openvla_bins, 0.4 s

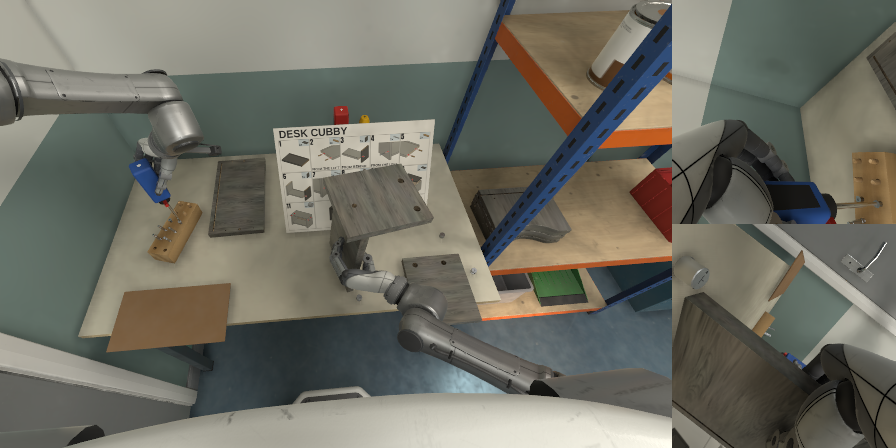R 23 53 755, -31 -79 53, -95 25 -19, 11, tips 16 34 134, 25 61 135, 6 61 135, -11 60 131. L -439 -102 758, -43 74 52, 58 66 -48, 35, tips 14 -22 134, 23 -73 135, 7 -73 135, -12 -73 131. Base. Head -5 56. Camera 1585, 0 -56 -83

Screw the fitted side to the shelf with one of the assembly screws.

128 128 128 128 128 128 1 128 128 128 128 128 128 127 127 127 128 128 128 128 131 131 128 128 128 49 128 128 128 128 128 128 128 128 128 128 128 128 128 128 128 128 128
